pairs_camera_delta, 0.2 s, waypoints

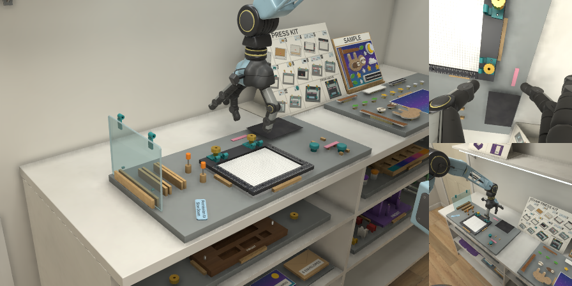R 105 -69 1299, -3 91 42, -73 -31 61, 87, tips 0 -57 176, 30 125 157, 0 54 178, -30 124 157. Base. Camera 1439, 3 -90 -43

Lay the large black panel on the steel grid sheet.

position x=+32 y=-17 z=+37 rotation rx=+0.0 ry=+2.1 rz=+1.0 thumb thumb_x=+0 thumb_y=+1 thumb_z=-1 index index_x=+0 index_y=+0 index_z=+0 middle middle_x=+0 middle_y=+1 middle_z=+0 ring ring_x=+0 ring_y=+0 ring_z=+0 | base forward=+0 left=+0 turn_left=+0.0
